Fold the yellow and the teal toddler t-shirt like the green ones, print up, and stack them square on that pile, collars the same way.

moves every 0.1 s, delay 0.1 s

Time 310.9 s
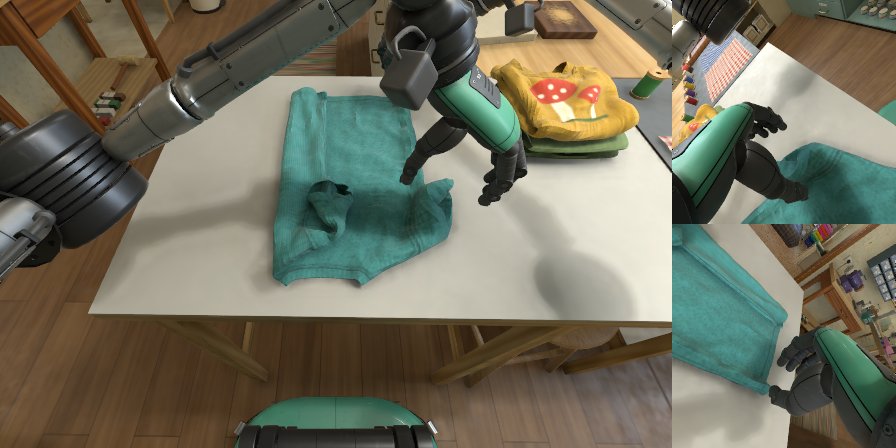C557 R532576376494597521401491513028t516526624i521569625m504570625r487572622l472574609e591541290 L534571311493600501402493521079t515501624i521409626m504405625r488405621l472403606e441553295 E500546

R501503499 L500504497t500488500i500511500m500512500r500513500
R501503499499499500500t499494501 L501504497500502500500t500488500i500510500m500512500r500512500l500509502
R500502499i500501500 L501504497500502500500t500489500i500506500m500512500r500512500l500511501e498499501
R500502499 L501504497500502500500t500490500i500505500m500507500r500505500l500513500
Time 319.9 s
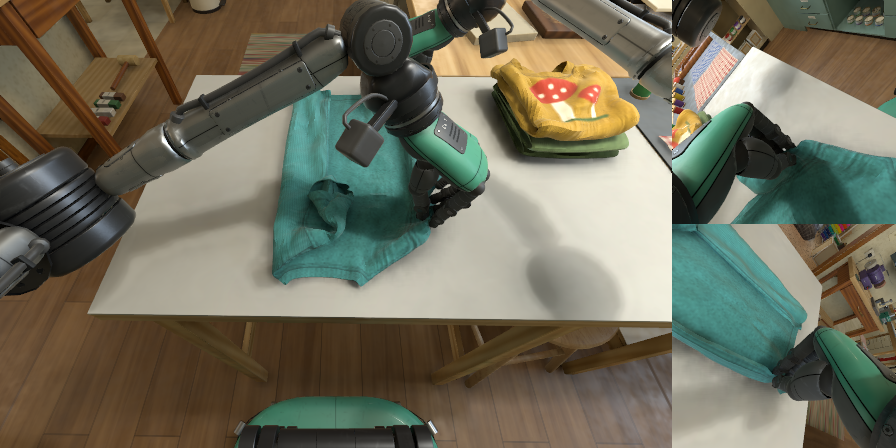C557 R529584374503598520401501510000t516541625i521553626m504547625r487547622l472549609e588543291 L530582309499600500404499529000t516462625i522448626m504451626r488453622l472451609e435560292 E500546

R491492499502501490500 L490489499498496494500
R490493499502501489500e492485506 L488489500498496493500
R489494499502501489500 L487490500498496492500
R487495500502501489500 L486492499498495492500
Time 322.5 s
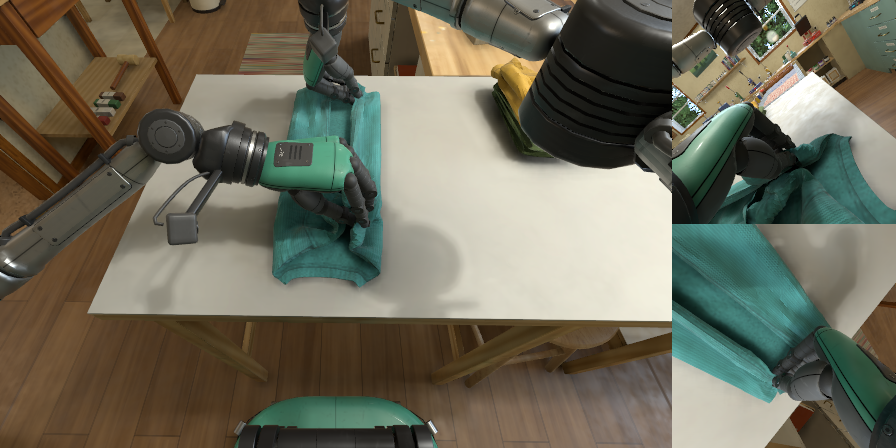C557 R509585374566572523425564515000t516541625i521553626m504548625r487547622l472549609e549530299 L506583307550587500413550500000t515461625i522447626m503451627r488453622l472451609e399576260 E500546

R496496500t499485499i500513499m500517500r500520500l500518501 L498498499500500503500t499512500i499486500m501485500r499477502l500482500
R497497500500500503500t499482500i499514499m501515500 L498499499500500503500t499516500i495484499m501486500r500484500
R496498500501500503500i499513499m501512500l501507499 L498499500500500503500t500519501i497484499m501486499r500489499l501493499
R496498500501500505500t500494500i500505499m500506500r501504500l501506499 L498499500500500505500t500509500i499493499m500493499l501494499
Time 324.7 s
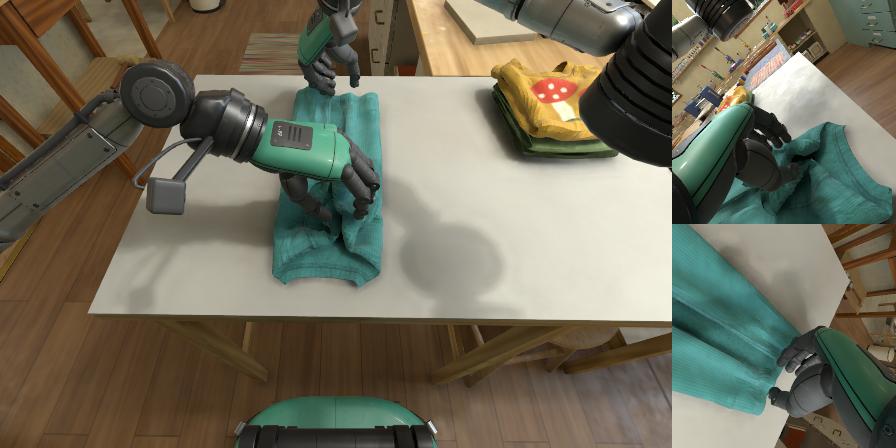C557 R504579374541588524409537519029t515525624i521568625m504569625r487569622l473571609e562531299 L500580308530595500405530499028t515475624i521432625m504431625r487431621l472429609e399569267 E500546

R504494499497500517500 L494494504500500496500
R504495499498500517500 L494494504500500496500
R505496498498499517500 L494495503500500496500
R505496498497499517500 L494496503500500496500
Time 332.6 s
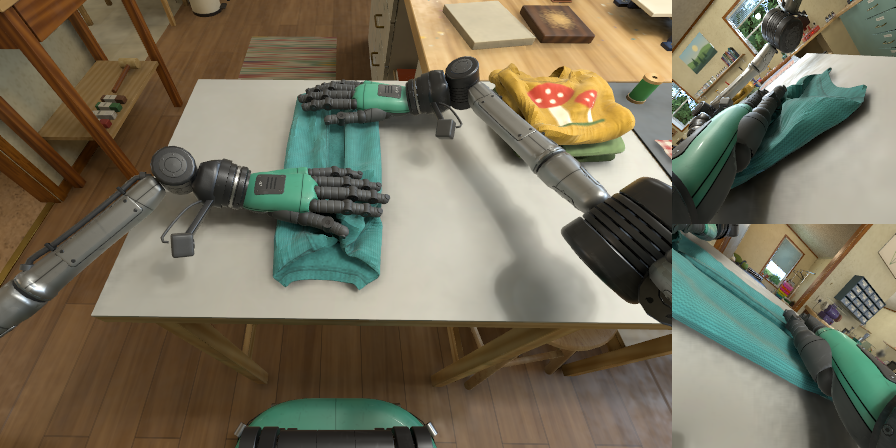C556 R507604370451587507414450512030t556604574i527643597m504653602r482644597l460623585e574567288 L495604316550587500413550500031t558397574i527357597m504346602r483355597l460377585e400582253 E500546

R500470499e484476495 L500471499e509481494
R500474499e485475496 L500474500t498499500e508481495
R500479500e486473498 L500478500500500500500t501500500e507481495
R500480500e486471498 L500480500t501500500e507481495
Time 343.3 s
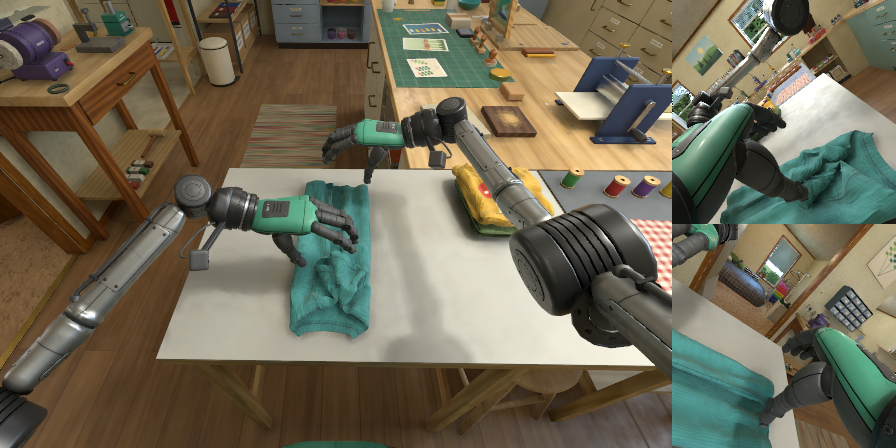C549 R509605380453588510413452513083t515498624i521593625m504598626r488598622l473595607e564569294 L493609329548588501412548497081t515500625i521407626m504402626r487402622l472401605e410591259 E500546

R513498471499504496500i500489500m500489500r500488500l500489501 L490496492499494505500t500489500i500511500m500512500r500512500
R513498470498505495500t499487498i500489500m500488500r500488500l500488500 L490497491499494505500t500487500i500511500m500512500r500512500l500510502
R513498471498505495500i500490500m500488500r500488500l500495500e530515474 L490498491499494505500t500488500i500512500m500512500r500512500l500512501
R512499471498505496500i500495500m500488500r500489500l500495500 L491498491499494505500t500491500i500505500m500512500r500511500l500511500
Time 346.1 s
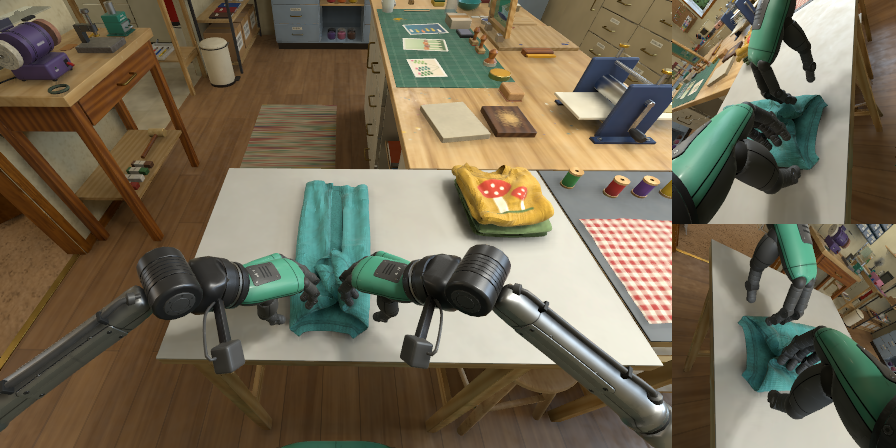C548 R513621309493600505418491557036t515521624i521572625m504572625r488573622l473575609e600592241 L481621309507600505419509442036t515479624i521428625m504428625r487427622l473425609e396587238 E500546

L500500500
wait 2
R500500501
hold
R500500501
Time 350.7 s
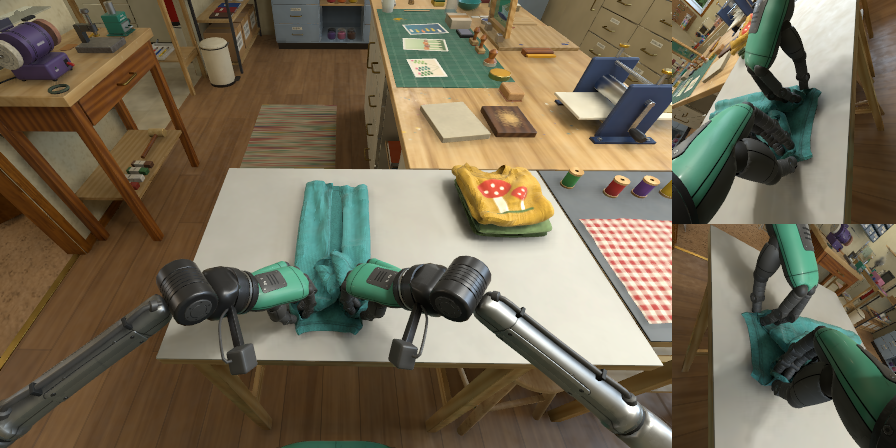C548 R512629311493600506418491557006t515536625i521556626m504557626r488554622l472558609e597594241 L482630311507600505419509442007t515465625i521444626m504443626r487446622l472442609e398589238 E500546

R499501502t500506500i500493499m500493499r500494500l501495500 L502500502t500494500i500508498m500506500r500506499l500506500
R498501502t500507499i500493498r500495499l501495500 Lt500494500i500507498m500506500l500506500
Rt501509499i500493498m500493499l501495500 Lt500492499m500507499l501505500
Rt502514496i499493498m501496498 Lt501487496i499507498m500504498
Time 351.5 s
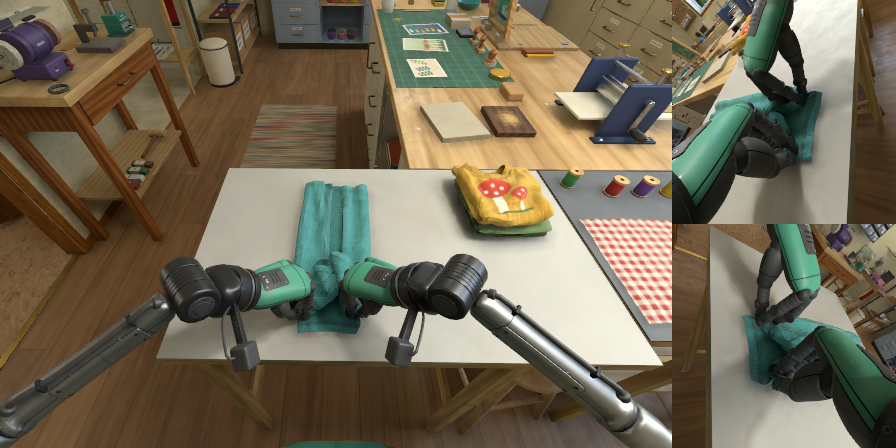C548 R511629312493600506418491557000t514539625i521552626m501551626r488547621l473549609e597594242 L483629312507600505419509442000t514460625i524450626m502451626r487453621l473451609e399589239 E500546

Rt507546473i497473486 Li495526486
Rm502486492 Li496527486
hold
Ri496472486
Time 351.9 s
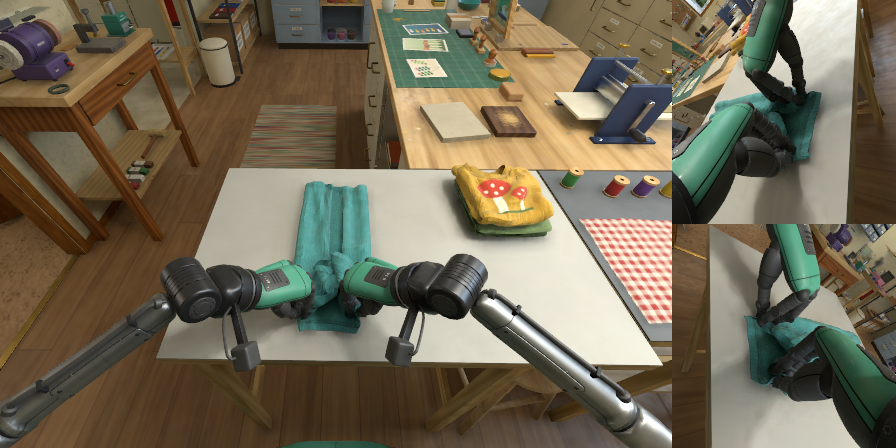C548 R511629312493600506418491557000t515540625i522553627m504551626r488547621l472549609e597594242 L483630312507600505419509442000t513459625i522449626m502451625r487453621l473451609e399589239 E500546

Rm503487493
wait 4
R501499500 L500498501
R501496501 L500495501
R501493501 L500492501
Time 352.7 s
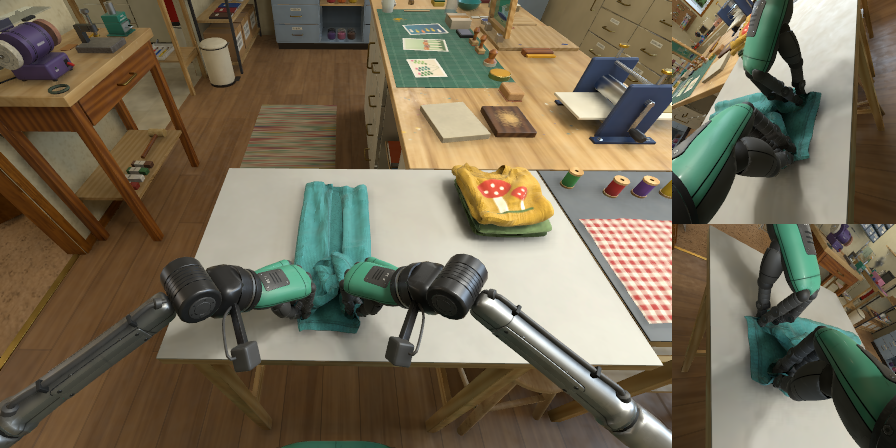C548 R511629312493600506418491557000t515541625i522554627m501550625r488547621l472549609e597594242 L483629312507600505419509442000t513459625i522449626m502451626r487453621l473451609e399589239 E500546

R500490501499500500500 L500489501500500501500
R500488501499500499500 L499488501
R500488501 L500488501
R501490501 L500490501499500500500
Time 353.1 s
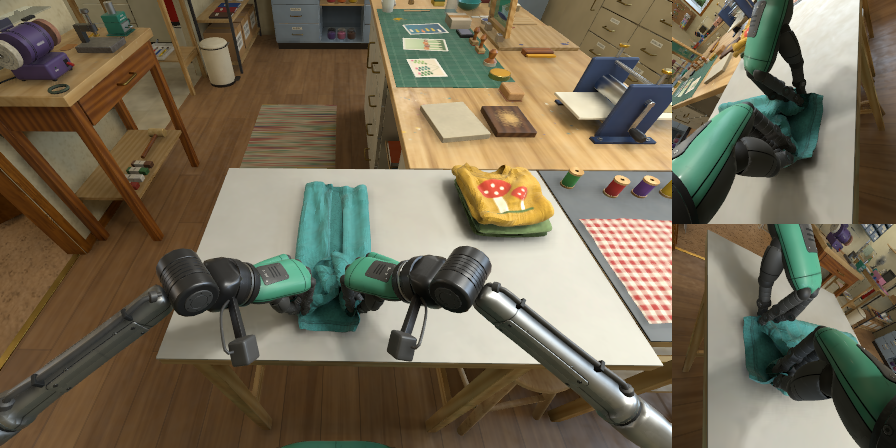C548 R511626312494600505418492557000t515541625i522554627m502550625r488547621l472549609e597594243 L483625312506600505419508442000t513459625i522449626m502451625r487453621l473451609e399589240 E500546

R501493501 L500492501
hold
L500499500500500501500
hold
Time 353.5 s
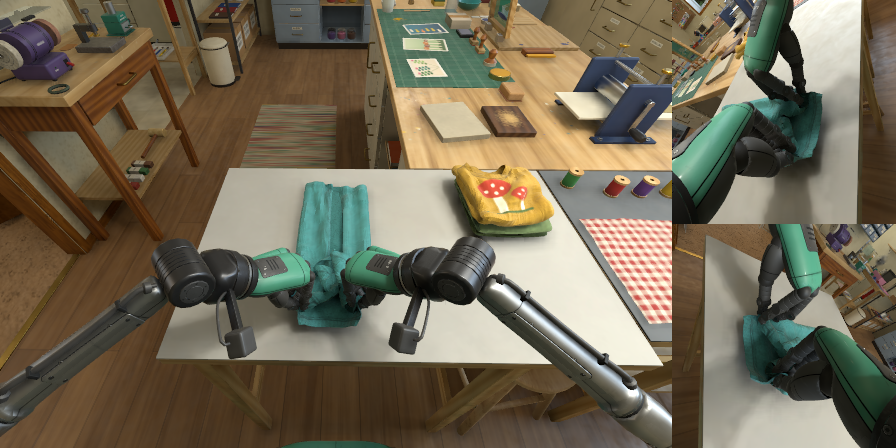C548 R511623313494600505418493557000t515541625i522554627m502550625r488547621l472549609e597593245 L483622312506600504419507442000t513459625i522449626m502451625r487453621l473451609e398589242 E500546

hold
hold
R500495501 L500495501
R500490503499500500500 L500490503
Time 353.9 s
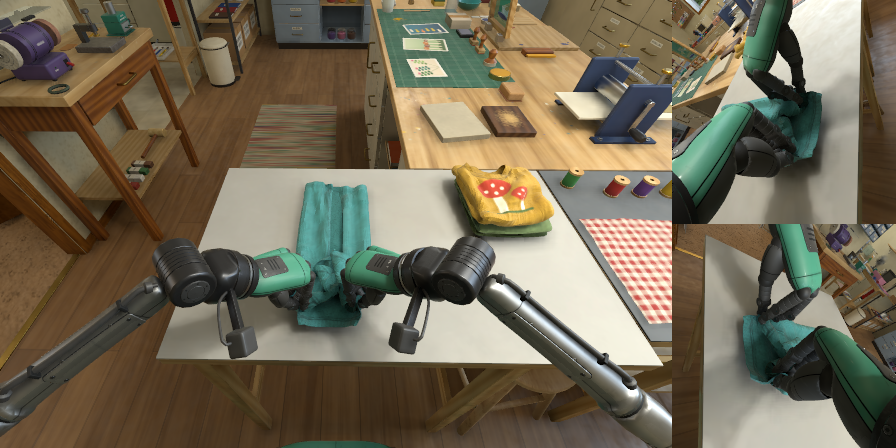C548 R511623313494600505418493557000t515541625i522554627m502550625r488547621l472549609e597593245 L483622312505600504419507442000t513459625i522449626m502451625r487453621l473451609e399589242 E500546

R500483507 L500484506499500500500
R501480509498500500500 L500480509498500500500
R501477512498500500500 L500477512498500500500
R501476514498500500500 L500476514498500500500
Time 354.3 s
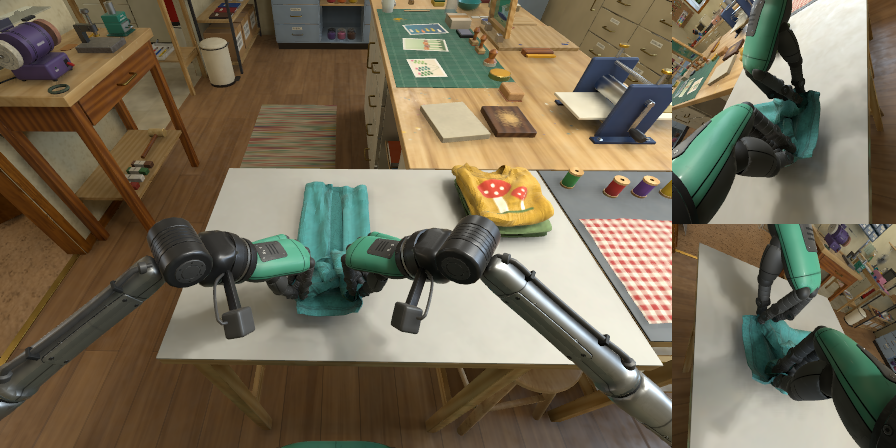C548 R512616316494600503418494557000t515541625i522554627m502550625r488547621l472549609e596593249 L483615315505600503419506442000t513459625i522449626m502451625r487453621l473451609e399588246 E500546

R500476516498500500500 L501477516498501500500
R501477518497500500500 L501477517498500500500
R501478520497500500500 L501479520498500500500
R501479522498500500500 L500480522497500500500
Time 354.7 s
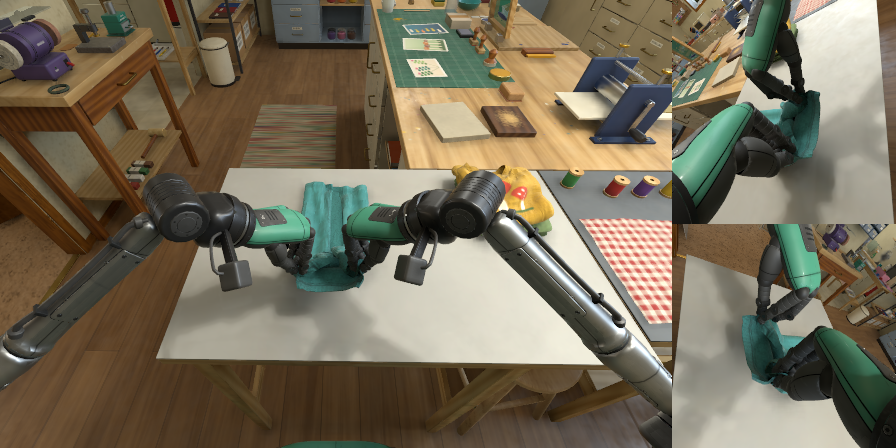C548 R512606322494600499418495557000t515541625i522554627m502550625r488547621l472549609e593591257 L483606322506600500419505442000t513459625i522449626m502451625r487453621l473451609e402587254 E500546

R500482523498500500500 L501481524
R500484524498500500500 L501483525498500501500
R501486525497500500500 L501487526498500501500
R501489526 L501489526498500500500
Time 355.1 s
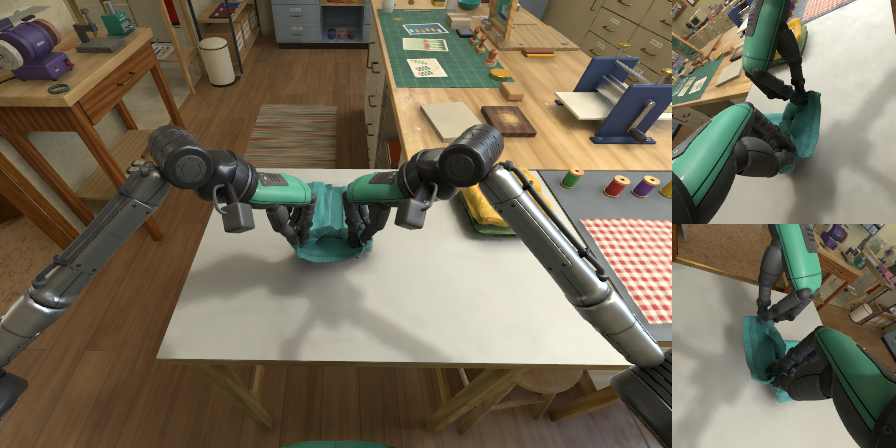C548 R512599332494600496418497557000t515541625i522554627m502550625r488547621l472549609e589588267 L483599331505600496419502442000t513459625i522449626m502451626r487453621l473451609e407585265 E500546

R501491527498500500500 L501491527498500500500
R501492527498500499500 L501492527498500500500
R501493527498500499500 L501493527498500500500
R501495524498500500500 L501495525
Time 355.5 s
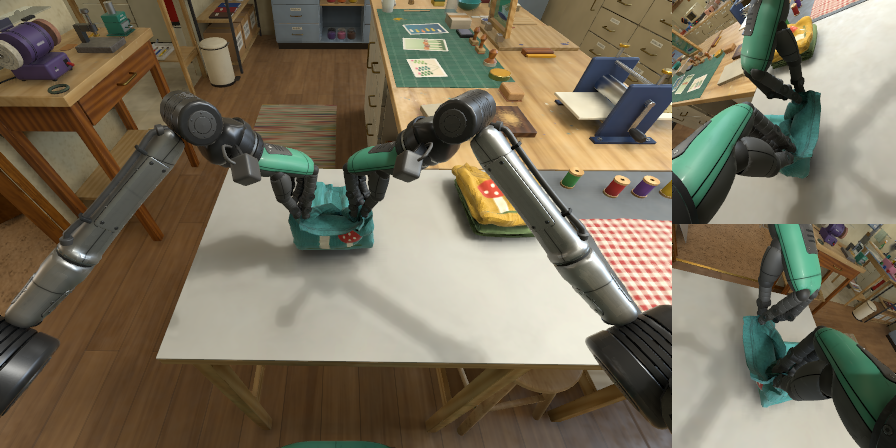C548 R512595343495600493418500557000t515541625i522554627m502550625r488547621l472549609e585584276 L484595342506600493419500442000t513459625i522449626m502451626r487453621l473451609e412582274 E500546

R501497519 L501497520499499500500
R501498514 L501498514
R500499507500500500500 L500499507
L500499502500500500500
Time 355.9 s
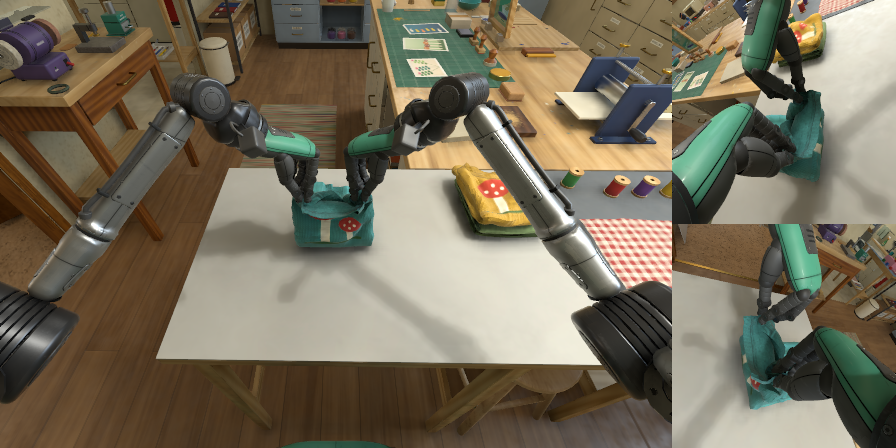C549 R513594350494599491418501557000t515541625i522554627m502550625r488547621l472549609e581581281 L484594350506599491419499441000t513459625i522449626m502451626r487453621l473451609e416579279 E500546

R500500500
hold
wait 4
R500499500e497503501
Re497505502 L500499500
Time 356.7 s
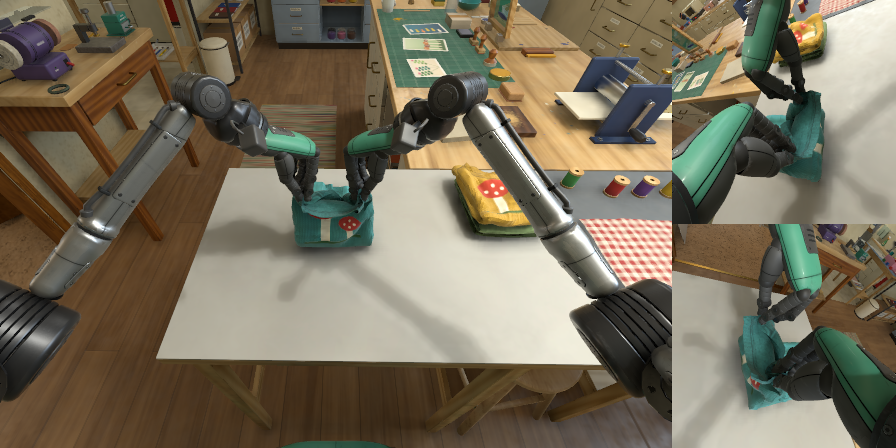C549 R513594350494599491418501557000t515541625i522554627m502550625r488547621l472549609e581581281 L484594350506599491419499441000t513459625i522449626m502451626r487453621l473451609e416579280 E500546

R500499499e499507504 Le501507504
Re500508506 L500498500e501509506
Re500511508 Le501511507
R500498500e499512509 Le500512509
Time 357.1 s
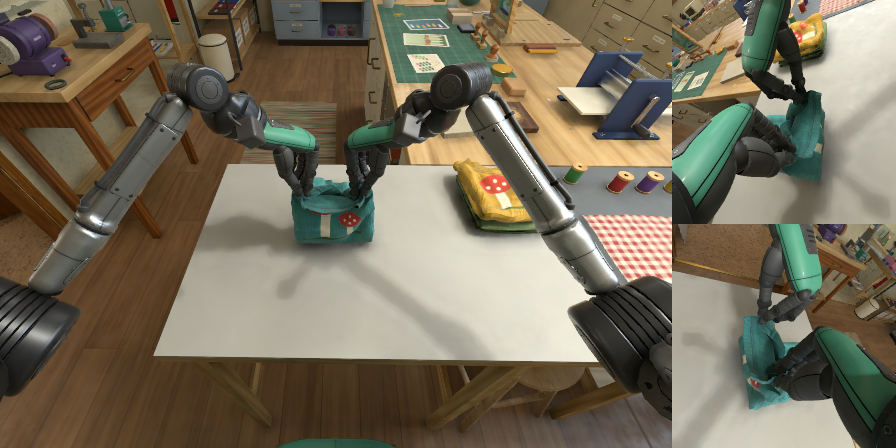C549 R513591349494599491418501557000t515541625i522554627m502550625r488547621l472549609e580580282 L484591349506599491419499441000t513459625i522449626m502451626r487453621l473451609e417578280 E500546

Re499513511 Le500513510
Re499514511 Le501515511
Re499515512 L499499499e501515512
Re498515513 Le501515513
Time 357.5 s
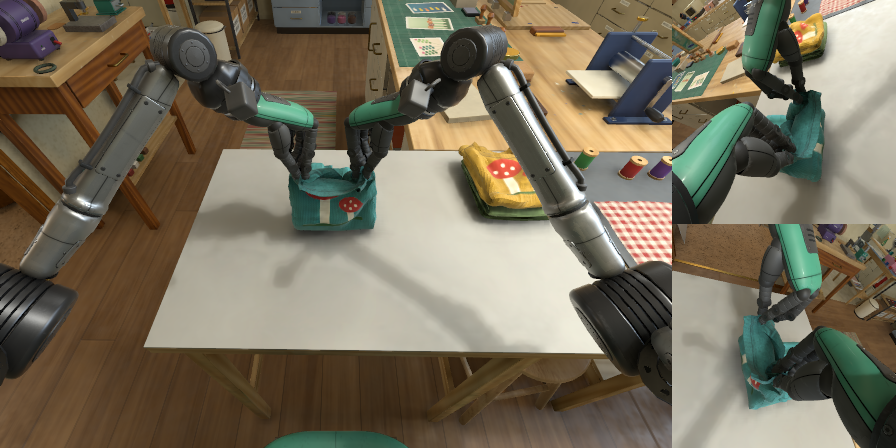C550 R513583347494599491418501557000t515541625i522554627m502550625r488547621l472549609e580577283 L484583347506599491419499441000t513459625i522449626m502451626r487453621l473451609e417576281 E500546

Re498515513 L499499499500500501500e501515513
Re498515513 Le502515514
Re497515514 Le502515514
Re497515514 Le502515514
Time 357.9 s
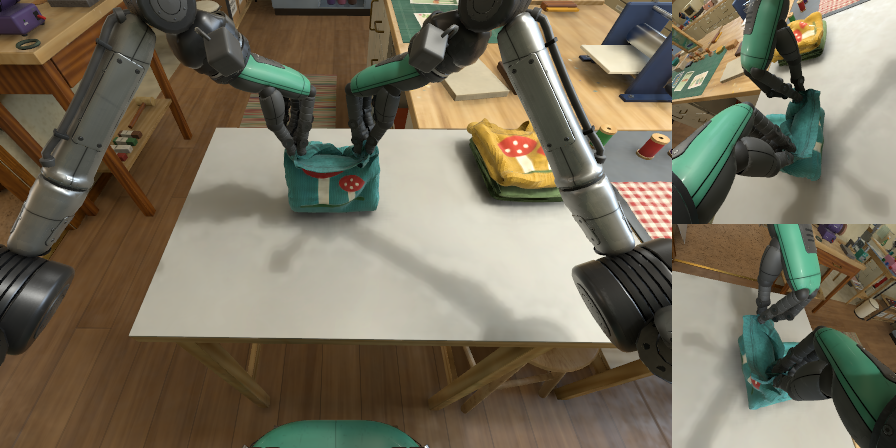C552 R513573343494599491418500557000t515541625i522554627m502550625r488547621l472549609e579574284 L484572343505599491419499441000t513459625i522449626m502451626r487453621l473451609e417572283 E500546

R500499499e497514514 L500500500e503514514
Re498512513 Le503513513
R500500500e498510511 Le502511511
R500500500e498508509 Le502508509
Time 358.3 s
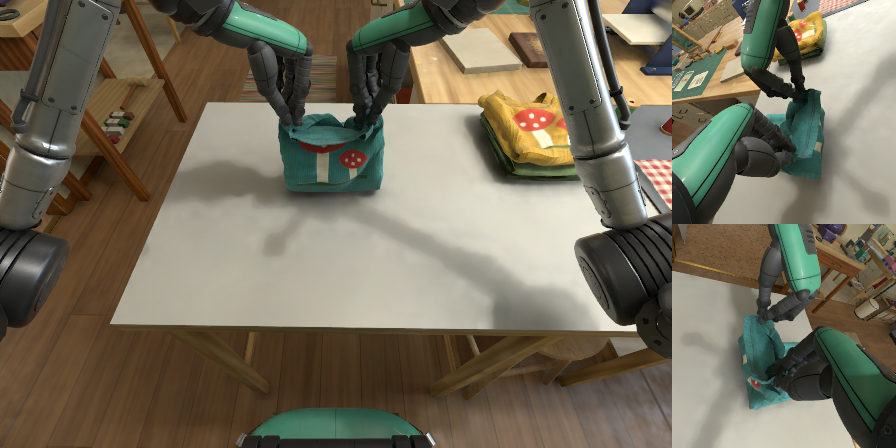C555 R513562339494599491418501557000t515541625i522554627m502550625r488547621l472549609e578569286 L484562339505599491419499441000t513459625i522449626m502451626r487453621l473451609e418568284 E500546

Re498507507 L500500500e501506507
R500501499 L500501500e501505504
R500501500
hold
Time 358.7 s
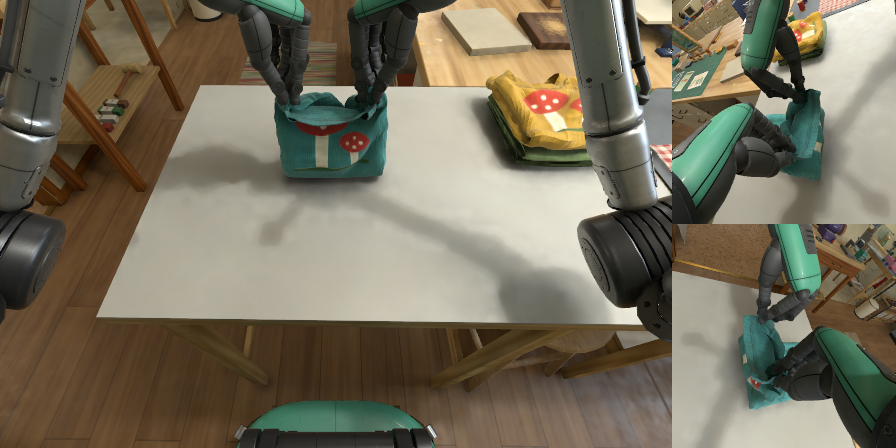C556 R513557337494599491418501557000t515541625i522554627m502550625r488547621l472549609e578567287 L484557336506599491419499442000t513459625i522449626m502451626r487453621l473451609e419565285 E500546

hold
hold
hold
hold
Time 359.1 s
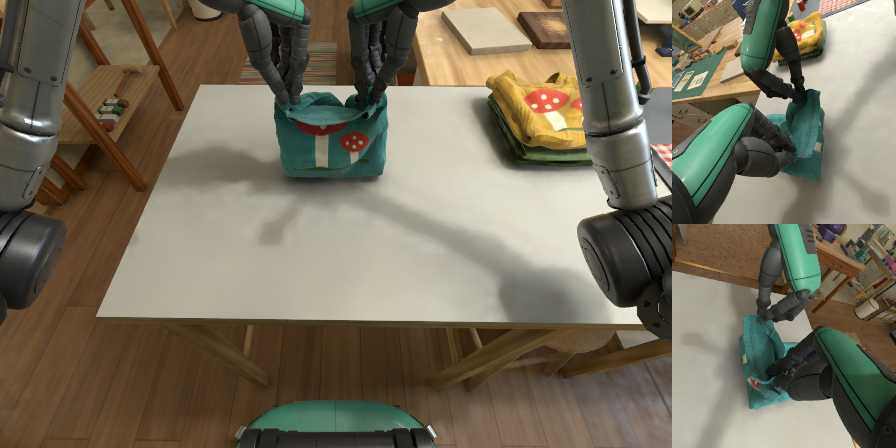C556 R513557337494599491418501557000t515541625i522554627m502550625r488547621l472549609e578567287 L484557337506599491419499442000t513459625i522449626m502451626r487453621l473451609e419565285 E500546

hold
hold
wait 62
R500500504 L500500504499500500500
R500500508499500500500 L500500509
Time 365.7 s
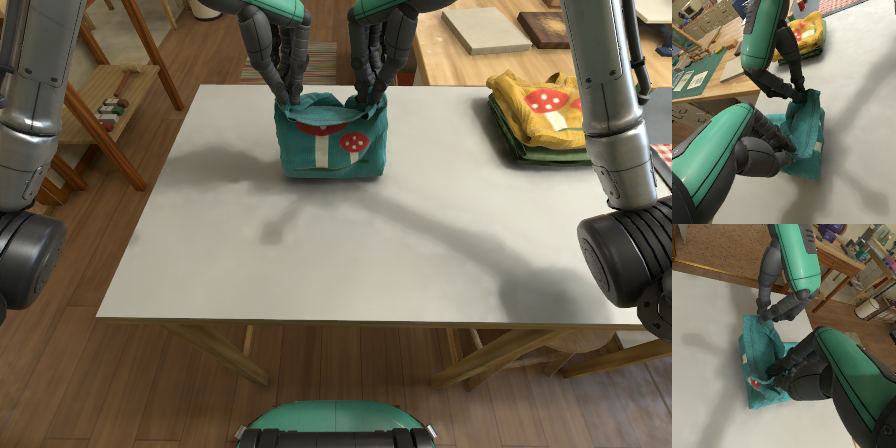C556 R513557337494599491418501557000t515541625i522554627m502550625r488547621l472549609e578567287 L484557337506599491419499442000t513459625i522449626m502451626r487453621l473451609e419565285 E500546

R500501514498500500500 L500501515498500500500
R500502519497500500500 L501503519498500500500
R501504522497500499500 L501504523498500500500
R501506523497500499500 L501505525498500500500
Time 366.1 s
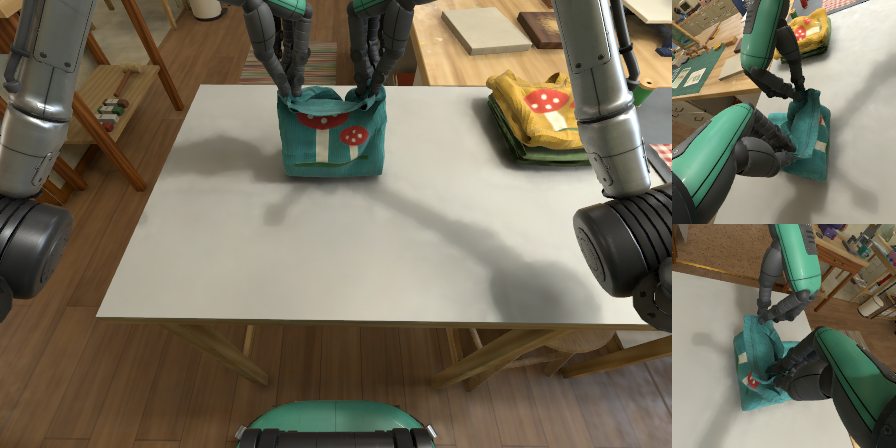C556 R513558343494599487418503557000t515541625i522554627m502550625r488547621l472549609e576565288 L484558343506599488419497442000t513459625i522449626m502451626r487453621l473451609e421563287 E500546

R501507523498500500500 L501506525497500500500
R501507523498500500500 L501508524497500500500
R501508523497500500500 L501509523497500500500
R500510522497500500500 L501510522498500500500
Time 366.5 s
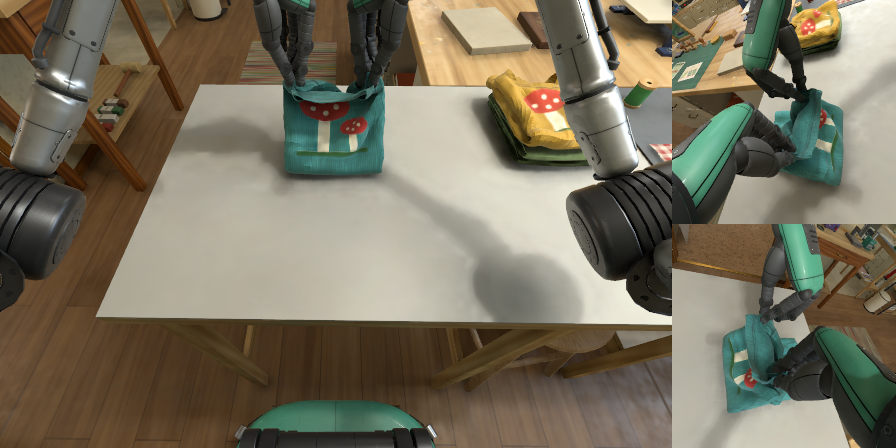C556 R513561353495598483418505557000t515541625i522554627m502550625r488547621l472549609e573561291 L484561353506598483419495442000t513458625i522449626m502451626r487453621l473451609e425560290 E500546

R501513522498500500500 L501511522498500500500
R501514521498500500500 L501514521498500500500
R501516520498500500500 L501516521498499500500
R501517519497500500500e494490505 L501517520498499500500
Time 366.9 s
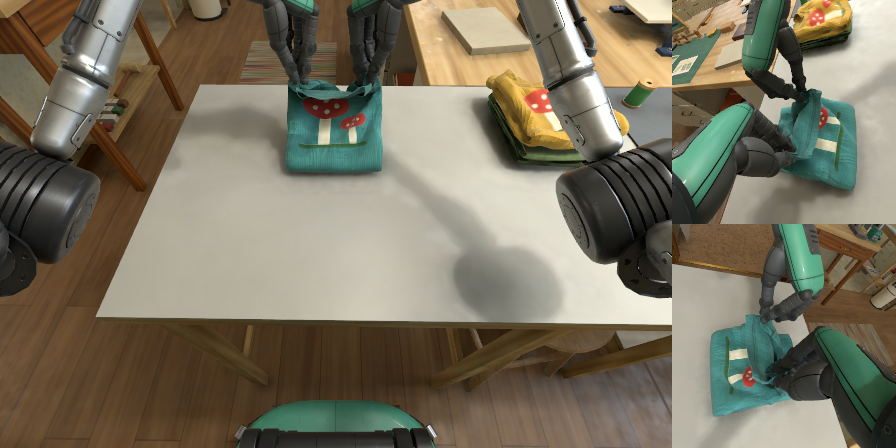C556 R514566362495598479418508556000t515541625i522554627m502550625r488547621l472549609e569557294 L485566361506598479418493443000t513458625i522449626m502451626r487453621l473451609e430556293 E500546

R500518518e497489505 L501517518497500500500
R501518517498501499500 L501518517498500500500
R501519515498501499500 L500519516498500500500
R501521514497500500500 L500520514498500501500
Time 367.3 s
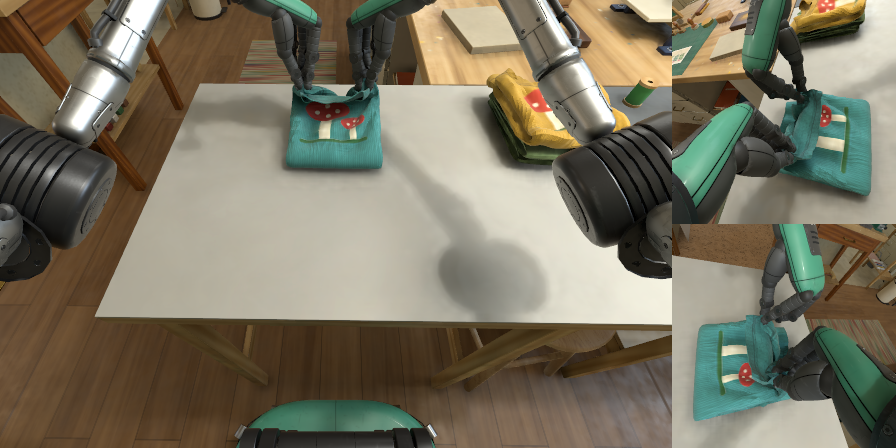C556 R514574369495597475418510556000t515541625i522554627m502550625r488547621l472549609e566552296 L485574368506597475418490443000t513458625i522449626m502451626r487453621l473451609e435553295 E500546

R500520512498500500500 L500519512498500501500
R500518510498500500500 L500518511499499500500
R500514507 L500515508499499500500
R500510505499500500500 L500510505499500500500
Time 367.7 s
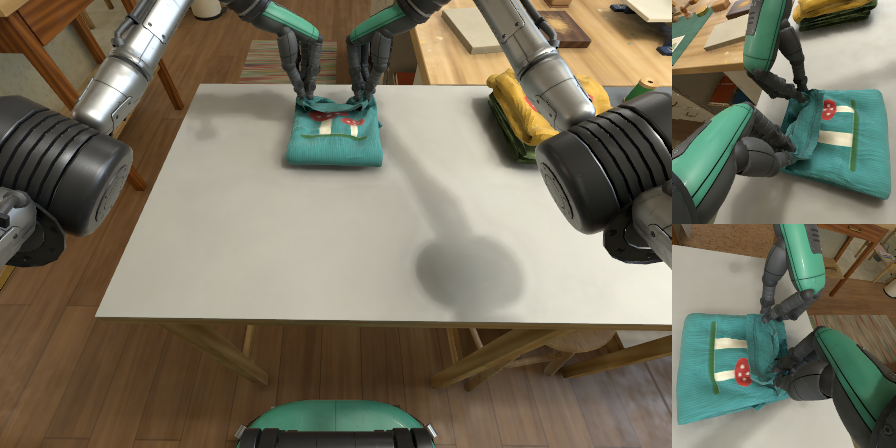C556 R514582373495596471418512556000t515541625i522554627m502550625r488547621l472549609e561549297 L485582373506596472419488443000t513458625i522449626m502451626r487453621l473451609e440550296 E500546

R500506502 L500504502
hold
L500500500
hold
hold
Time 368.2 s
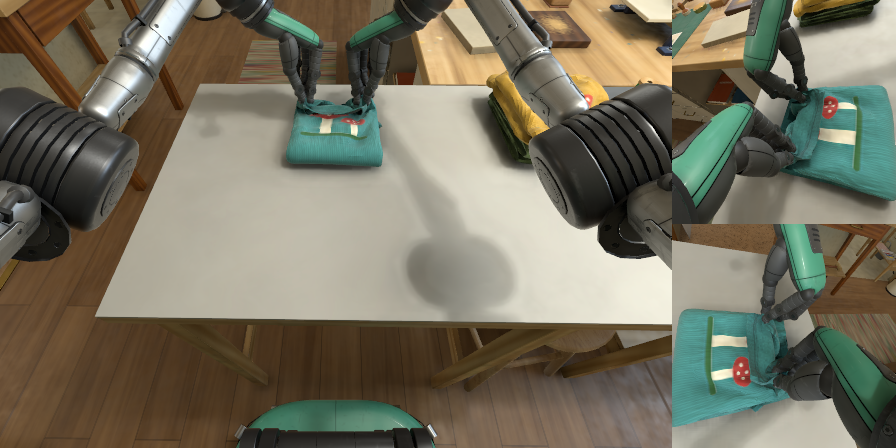C556 R514584374495596471418513556000t515541625i522554627m502550625r488547621l472549609e559548298 L485584374506596471418488443000t513458625i522449626m502451626r487453621l473451609e442548297 E500546

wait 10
R501501499t506543474i496472486 L500500499
R501501498t504531484i497481492m503493496r499505501l499505501 L500501498t506470484i497517492m502505496r500495501l498496500
R501501498t502506495i498499497m502507499r499510501l498513501 L499502498t504495496i499499498m502492499r500488501l498488501
R501501498t500487499i499512499m502516500r500515501l500519500 L499501498t502513500i499486500m501484501r500485501l499480501
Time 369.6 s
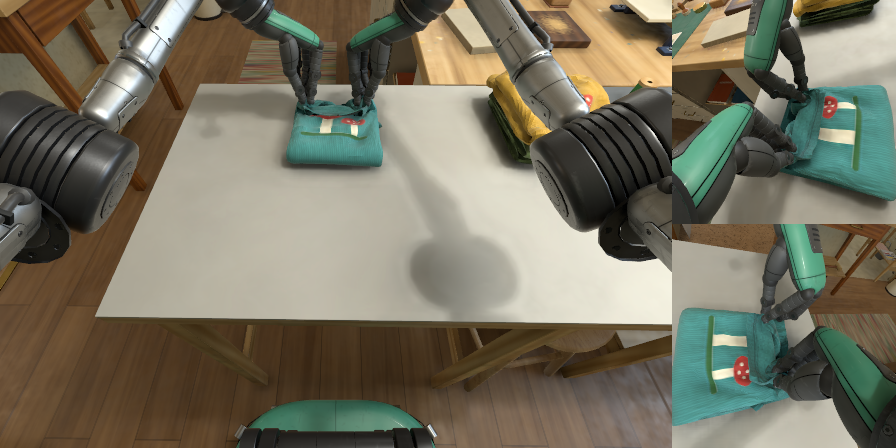C556 R514584374495596471418512556000t515541625i523554627m502550626r487549622l472551610e559548297 L485584374506596471418488443000t514458624i524449626m503449626r487451622l472449609e441549297 E500546

Rt500484500i498516500m501517500r500518501l500516500 L499500498t501517500i498485500m501486499r500483501l500486500
R501501498t500481501i499514499m501515500r501512500l501508499 L499500498t502520501i497484499m501487500r500489500l501493499
R501499499t500491501i499507499m501506500l501504499 L498500499t500509500i499493499m500494499l501496499
R502499499t500498500i500501499m500501500 Lt500502500i499498499m500498500
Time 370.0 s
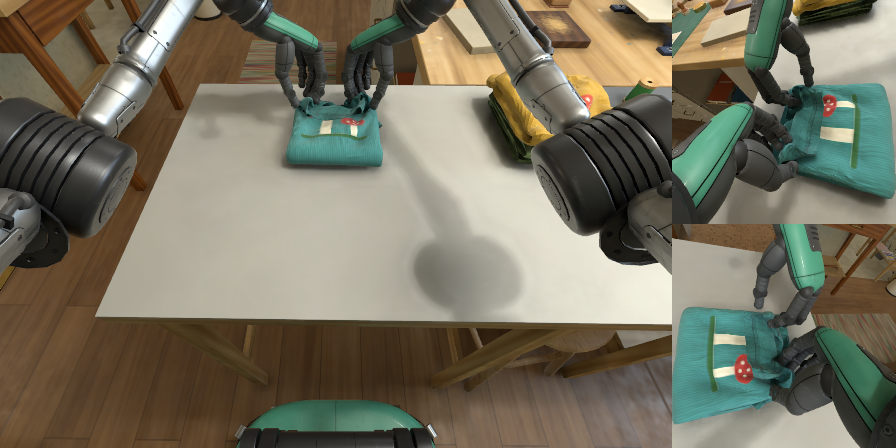C556 R515585373495596471418513556028t515526624i521569626m504569625r487567622l472568610e560550297 L485585373506596471419488443027t515475624i521432625m504433625r487433622l472433610e441550296 E500546

R502498500i500498500m500498500 L499498499i501501500
R502498500 L498498499
R502497500 L498497500t500499500
R502497500 L498498500
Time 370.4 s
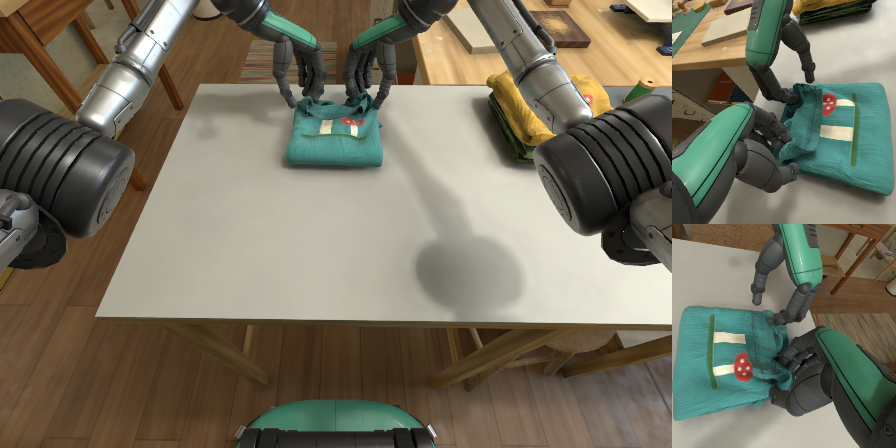C556 R515584373495596471418512556027t515526624i521568625m504568625r488568622l473570609e561550297 L484584373506596471419488443027t515475624i521432625m504433625r487432622l472430609e440550296 E500546

L499498500
hold
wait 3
R500500499
hold
